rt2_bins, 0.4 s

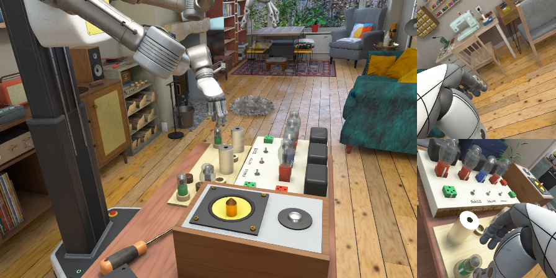R 525 -95 110, 0 -1 -100, 42 -91 1, 39, tips 14 23 134, 25 78 135, 7 79 136, -10 43 71. L 677 168 397, 0 0 -100, -100 0 0, 104, tips 9 10 133, 25 -112 135, 7 -113 135, -11 -113 131. Camera 607 -1113 488, -11 91 -40, 99 9 -5

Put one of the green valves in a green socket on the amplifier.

0 128 128 101 128 128 128 173 129 132 128 128 125 128 128 124 128 128 128 128 128 128 128 128 128 128 0 128 128 128 128 128 128 128 128 128 128 128 128
